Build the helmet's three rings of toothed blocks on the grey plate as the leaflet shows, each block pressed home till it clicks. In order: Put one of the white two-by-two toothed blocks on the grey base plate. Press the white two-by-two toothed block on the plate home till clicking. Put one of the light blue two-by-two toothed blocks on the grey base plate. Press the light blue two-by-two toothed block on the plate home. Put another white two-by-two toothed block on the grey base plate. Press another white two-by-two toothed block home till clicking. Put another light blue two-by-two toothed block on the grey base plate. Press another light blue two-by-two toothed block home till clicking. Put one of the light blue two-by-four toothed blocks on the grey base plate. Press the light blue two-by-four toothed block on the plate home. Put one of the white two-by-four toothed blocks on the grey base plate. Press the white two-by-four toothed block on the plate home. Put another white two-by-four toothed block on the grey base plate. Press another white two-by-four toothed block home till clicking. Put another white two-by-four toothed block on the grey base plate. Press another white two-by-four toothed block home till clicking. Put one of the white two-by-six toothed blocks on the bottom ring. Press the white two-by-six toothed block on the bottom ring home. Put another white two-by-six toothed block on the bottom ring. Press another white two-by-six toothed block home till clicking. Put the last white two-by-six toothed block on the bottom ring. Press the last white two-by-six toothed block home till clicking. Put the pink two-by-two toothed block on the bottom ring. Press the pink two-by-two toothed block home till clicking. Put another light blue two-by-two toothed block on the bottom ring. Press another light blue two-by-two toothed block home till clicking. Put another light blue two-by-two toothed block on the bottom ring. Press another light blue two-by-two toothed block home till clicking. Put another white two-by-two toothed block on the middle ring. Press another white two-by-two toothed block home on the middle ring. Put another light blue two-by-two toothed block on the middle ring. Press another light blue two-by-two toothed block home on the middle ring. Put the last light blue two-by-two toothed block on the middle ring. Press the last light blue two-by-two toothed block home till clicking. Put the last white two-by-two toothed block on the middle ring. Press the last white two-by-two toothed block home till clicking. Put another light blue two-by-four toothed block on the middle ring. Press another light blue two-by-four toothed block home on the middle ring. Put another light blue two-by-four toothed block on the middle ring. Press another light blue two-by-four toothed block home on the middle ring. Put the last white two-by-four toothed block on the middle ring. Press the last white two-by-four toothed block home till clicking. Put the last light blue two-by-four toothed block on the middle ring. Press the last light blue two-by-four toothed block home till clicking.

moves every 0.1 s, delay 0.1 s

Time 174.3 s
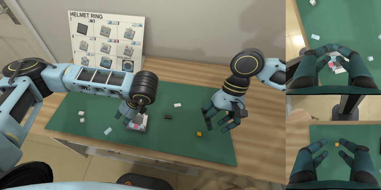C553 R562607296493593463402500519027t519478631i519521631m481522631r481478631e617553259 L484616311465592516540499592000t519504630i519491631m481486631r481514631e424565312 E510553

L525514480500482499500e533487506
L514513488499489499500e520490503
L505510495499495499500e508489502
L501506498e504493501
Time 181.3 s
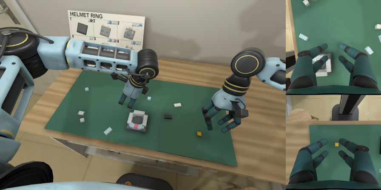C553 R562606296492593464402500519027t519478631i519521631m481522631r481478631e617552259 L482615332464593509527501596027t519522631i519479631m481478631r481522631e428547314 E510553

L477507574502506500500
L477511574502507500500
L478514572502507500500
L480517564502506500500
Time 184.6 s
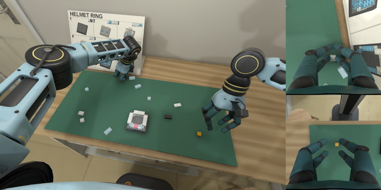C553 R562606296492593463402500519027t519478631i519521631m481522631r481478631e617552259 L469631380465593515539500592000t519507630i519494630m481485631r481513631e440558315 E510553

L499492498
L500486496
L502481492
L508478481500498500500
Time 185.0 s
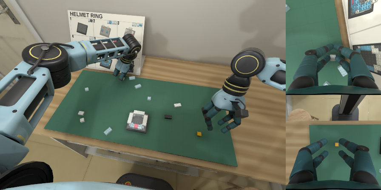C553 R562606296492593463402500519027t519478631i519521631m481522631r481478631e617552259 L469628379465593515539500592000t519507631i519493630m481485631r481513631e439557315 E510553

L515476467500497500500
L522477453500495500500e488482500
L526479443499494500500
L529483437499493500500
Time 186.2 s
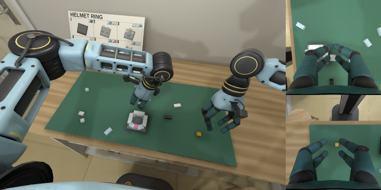C553 R562607296492593463402500519027t519478631i519521631m481522631r481478631e617552259 L494616326463592509522499598000t519507631i519493630m481485631r481513631e438550316 E510553

L509514477
L504512488
L501508495
L500504498
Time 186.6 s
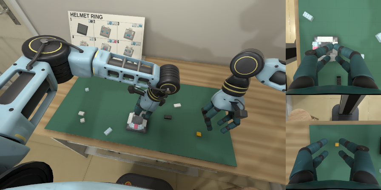C553 R562607296492593463402499519027t519478631i519521631m481522631r481478631e617552259 L497621319462592507519500598000t519507631i519493630m481485631r481513631e443552316 E510553

hold
hold
hold
L499501500498500500500
L499503500496499500500
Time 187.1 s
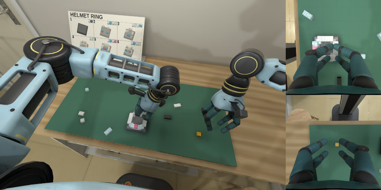C553 R562607296492593463402499519027t519478631i519521631m481522631r481478631e617552259 L497621319463592507519500598000t519507631i519493630m481485631r481513631e443553316 E510553

L499504500496499500500
hold
L499501499499500500500
hold
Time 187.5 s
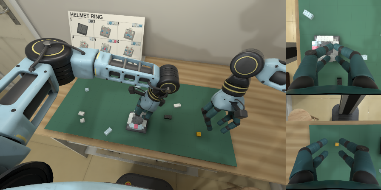C553 R562607296492593463402499519027t519478631i519521631m481522631r481478631e617552259 L497623319462593503518504598000t519507631i519493630m481485631r481513631e443554315 E510553

L499500499
hold
hold
Lt500500499i500501499m500504498r500496498
Lt500506500i500495500m500500499r500501499
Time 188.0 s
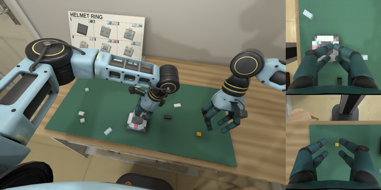C553 R562607296492593463402499519027t519478631i519521631m481522631r481478631e617552259 L497623319462593503519505598000t519507631i519493630m481485631r481513631e443554315 E510553

Lt500512501i500488501m500495500r500507500
Lt500513501i500486501m500494500r500509500
hold
hold
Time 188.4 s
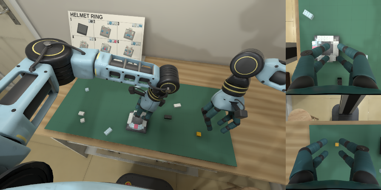C553 R562607296492593463402499519027t519478631i519521631m481522631r481478631e617552259 L497623319462593503519505598020t519519631i519482631m481480631r481519631e443554315 E510553

Lt500502500
hold
L499499499
L499496499
L499492500
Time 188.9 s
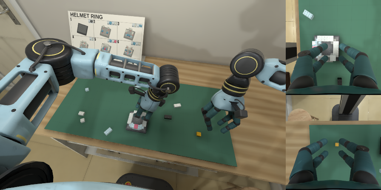C553 R562607296492593463402499519027t519478631i519521631m481522631r481478631e617552259 L497623319462593503519505598027t519522631i519479631m481478631r481522631e443554315 E510553

L499489502
L500490506502500500500
L502493512503500499500
L502497513504501499500
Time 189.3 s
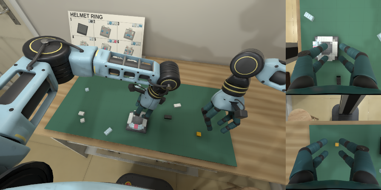C553 R562607296492593463402499519027t519478631i519521631m481522631r481478631e617552259 L497620320462593504519504598027t519522631i519479631m481478631r481522631e443553316 E510553

L502500511
L500503506
L500506503501500500500
L499510500
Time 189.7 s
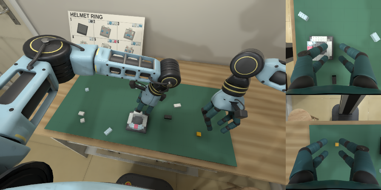C553 R562607296492593463402499519027t519478631i519521631m481522631r481478631e617552259 L498620324463593506519501598027t519522631i519479631m481478631r481522631e444552316 E510553

L498513499e503503500
L497514498
hold
Lm500497503
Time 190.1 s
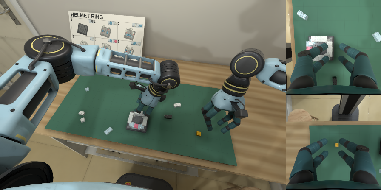C553 R563607297492593464402500519027t519478631i519521631m481522631r481478631e618552260 L498621324463593506520501598027t519522631i519479631m481482628r481522631e445552317 E510553

Lm500495505
Lm500494505
Lm500494506
L498509501m500493506
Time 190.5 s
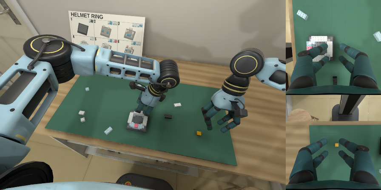C553 R563607297492593464402500519027t519478631i519521631m481522631r481478631e617552261 L498621324464593505520502598027t519522631i519479631m481482628r481522631e444552317 E510553

L498504501m500492506
L498498503
L501492511503499501500m500491505
L503489521503498501500m500491504
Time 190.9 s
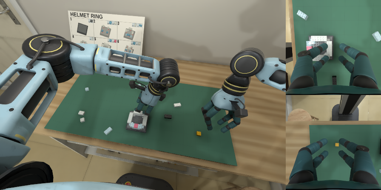C553 R562607297492593463402499519027t519478631i519521631m481522631r481478631e617552260 L498620325464593505519502598027t519522631i519479631m481479632r481522631e444552316 E510553

L507495534502498500500m500495502
L511504543501497500500m500502498
L512514544m500505497
L510519539501498500500m500505497
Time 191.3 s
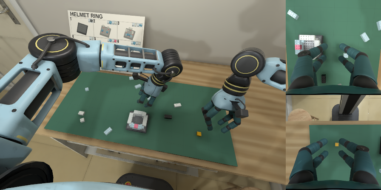C553 R562606296493593464402500519027t519478631i519521631m481522631r481478631e617552259 L501620336463593505517501599027t519522631i519479631m481474634r481522631e448551315 E510553

L507519527
L503517516
L501512507
L499508502
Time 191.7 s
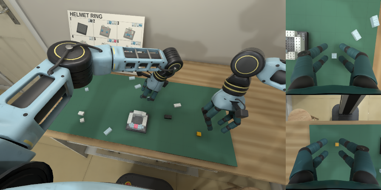C553 R562606296492593463402500519027t519478631i519521631m481522631r481478631e617552259 L504626345463593505515501599027t519522631i519479631m481478631r481522631e455555314 E510553

L499504500
hold
hold
hold
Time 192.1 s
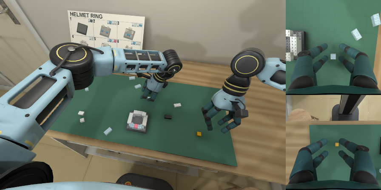C553 R562607296492593463402499519027t519478631i519521631m481522631r481478631e617552259 L504627345463593506515500599027t519522631i519479631m481478631r481522631e456556314 E510553

L499506499t500495500i500505500m500505500r500496500
L499511499
L499512499t500495500i500505500m500505500r500496500
L499508499t500495500i500505500m500505500r500496500
L499504499t500495500i500505500m500505500r500496500
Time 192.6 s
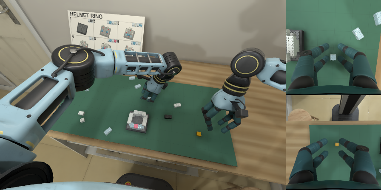C553 R562607296492593463402499519027t519478631i519521631m481522631r481478631e617552259 L504630345463593505515500599018t519517631i519483631m481482631r481519631e456558314 E510553

Lt500495500i500505500m500505500r500496500
Lt500494500i500505500m500505500r500496500
Lt500495500i500505500m500501500r500501500
Lt500494500i500505500r500501500
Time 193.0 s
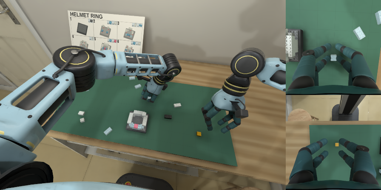C553 R562607296492593464402499519027t519478631i519521631m481522631r481478631e617552259 L504631345463593506515500599006t519511631i519488631m481486632r481516631e456558314 E510553

Lt500495500i500505500
Lt500499499i500502499m500504499r500497499
Lt500497498i500506497m500509497r500492498
Lt500498498i500505497m500508497r500494498
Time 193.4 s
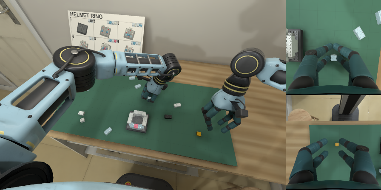C553 R562607296492593463402499519027t519478631i519521631m481522631r481478631e617552259 L504631345463593505516500599000t519506632i519492632m481486632r481516631e456558314 E510553

L499500500i500504498m500507498
hold
hold
L499498499
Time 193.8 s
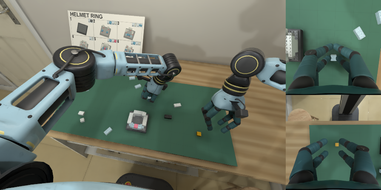C553 R562607296492593464402499519027t519478631i519521631m481522631r481478631e617552259 L504631345463593505516500599000t519506631i519493630m481486631r481515631e456558314 E510553

L499495499
L498490498
L498484496
L496480487
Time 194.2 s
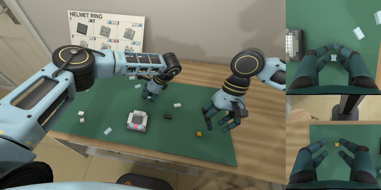C553 R562607296492593463402499519027t519478631i519521631m481522631r481478631e617552259 L504630345463593506515500599000t519506630i519493630m481487631r481515631e456558314 E510553

L493478475
L490478460500501500500
L487479448
L485481440499502500500
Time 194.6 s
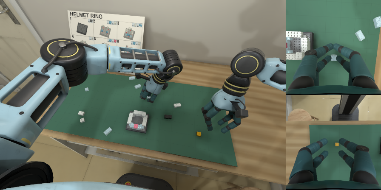C553 R562607296492593463402499519027t519478631i519521631m481522631r481478631e617552259 L502623338464593506516499599000t519506630i519493630m481487631r481515631e450553315 E510553

L484485437
L485490439499501501500
L487496445499501501500
L489502456t500498499i500503499
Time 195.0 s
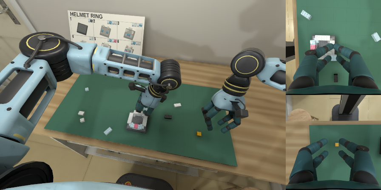C553 R562607296492593463402499519027t519478631i519521631m481522631r481478631e617552259 L498618319464593508518499598000t519506630i519493630m481487631r481515631e443550316 E510553

L492508470
L495510483
L498509492
L499506497
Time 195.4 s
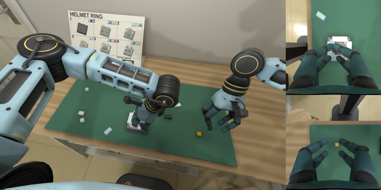C553 R562607296492593463402499519027t519478631i519521631m481522631r481478631e617552259 L495619307464593508519499598000t519506630i519493631m481487631r481515631e441552316 E510553

hold
hold
hold
L499501499499500500500
L499503499
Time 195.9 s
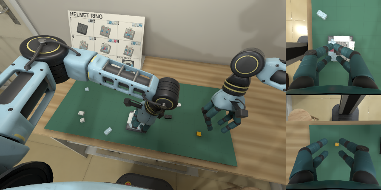C553 R562607296492593463402499519027t519478631i519521631m481522631r481478631e617552259 L495621306463593507519500598000t519506630i519493631m481487631r481515631e442552316 E510553

L499503499499500500500
L499503499
hold
hold
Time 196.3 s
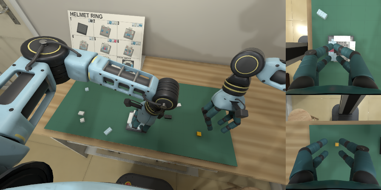C553 R562607296492593463402499519027t519478631i519521631m481522631r481478631e617552259 L495622306463593506519501598000t519506630i519493631m481487631r481515631e442553316 E510553

hold
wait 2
Lt500500499i500501499m500504498r500496499
L499500499t500506501i500495500m500499499r500500499
Lt500513501i500488501m500493500r500505500
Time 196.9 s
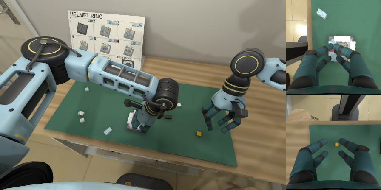C553 R562607296492593463402499519027t519478631i519521631m481522631r481478631e617552259 L495622306463593506519501598000t519506630i519493631m481487631r481515631e442553316 E510553

Lt500514501i500486501m500492500r500506500
Lm500493500
hold
hold
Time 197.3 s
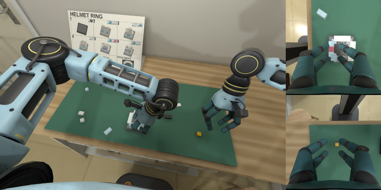C553 R562607296492593463402499519027t519478631i519521631m481522631r481478631e617552259 L495622306463593506519501598023t519520631i519481631m481480631r481520631e442553316 E510553

hold
L499498499
L499495499
L499492498
L499489497
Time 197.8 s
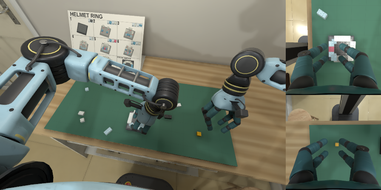C553 R562607296492593463402499519027t519478631i519521631m481522631r481478631e617552259 L495622306463593506519501598027t519522631i519478631m481478631r481522631e442553316 E510553

L498490493
L496493487
L496498484501500500500
L496501486
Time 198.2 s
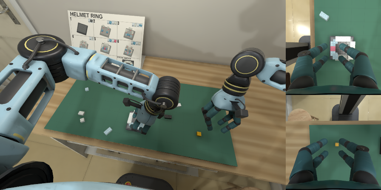C553 R562607296492593463402499519027t519478631i519521631m481522631r481478631e617552259 L494619304463593506519501598027t519522631i519478631m481478631r481522631e441552316 E510553

L498504491
L499506495
L499509498
L498513500
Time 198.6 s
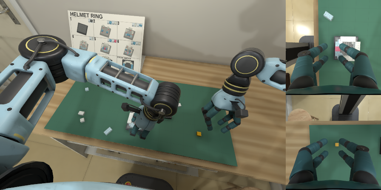C553 R562607296492593463402499519027t519478631i519521631m481522631r481478631e617552259 L494620301463593507519500598027t519522631i519478631m481478631r481522631e442552316 E510553

L497514501
L497513500
Lr500502503
Lr500503505
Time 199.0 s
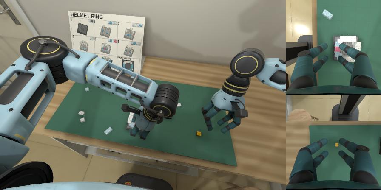C553 R563607297492593464402500519027t519478631i519521631m481522631r481478631e618552260 L494621302465593509518498598027t519522631i519478631m481478631r481519628e442553316 E510553

Lr500504505
Lr500505506
L498509498r500506506
L498501498
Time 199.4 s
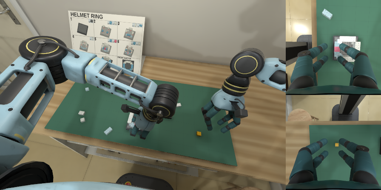C553 R563607297492593464402500519027t519478631i519521631m481522631r481478631e617552260 L494621302465593509518497598027t519522631i519478631m481478631r481519628e441553316 E510553

L495491500r500507506
L484482510497498503500r500507505
L469476523498495502500
L453478536499491501500r500502500
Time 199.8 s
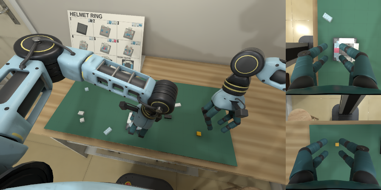C553 R562607297492593463402499519027t519478631i519521631m481522631r481478631e617552259 L491617303464593507518500598027t519522631i519478631m481478631r481524634e439552316 E510553

L441486544500489501500r500498498
L434494550500487501500r500496497e440492483
L432499552500487501500e442495479
L431502553500487501500e450498478
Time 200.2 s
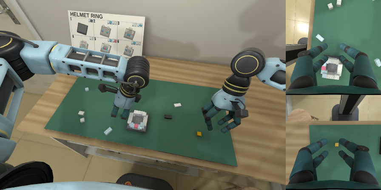C553 R562607296492593464402499519027t519478631i519521631m481522631r481478631e618552259 L473613318463593501505501600027t519522631i519478631m481478631r481523632e421548312 E510553

L431505553501487501500e458499478
L431507553501487501500
L432510553501487501500
L432512553501487501500
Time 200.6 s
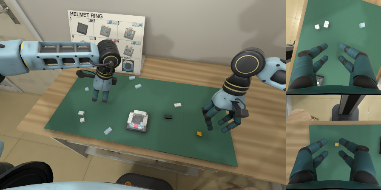C553 R563606296492593464402500519027t519478631i519521631m481522631r481478631e618552259 L450615336463593495489501599027t519522631i519478631m481478631r481521632e405547305 E510553

L434516552501487501500
L441519546502488501500
L450521538502490501500
L465520527502494501500
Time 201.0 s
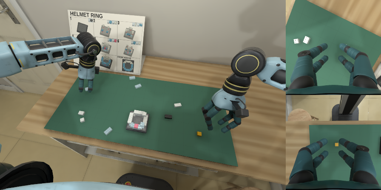C553 R563606296493593464402500519027t519478631i519521631m481522631r481478631e618552259 L429620353464593489474502597027t519522631i519478631m481478631r481521632e401550302 E510553

L478519516502497501500
L490514508
L496510503
L499504500501500500500
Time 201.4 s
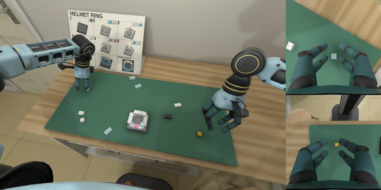C553 R563606296493593464402500519027t519478631i519521631m481522631r481478631e618552259 L422626359464593488470501595027t519522631i519478631m481478631r481521632e402552303 E510553

L500502499
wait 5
L501499499
hold
hold
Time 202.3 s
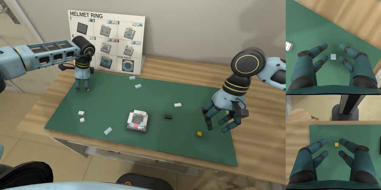C553 R563606296493593463402500519027t519478631i519521631m481522631r481478631e618552259 L422627359464593489470500595027t519522631i519478631m481478631r481521632e402553303 E510553

L501505499500499500500t500494500i500506500m500505500r500494500
L501511499
L501512499t500494500i500506500m500505500r500494500
L500508499t500494500i500506500m500505500r500494500
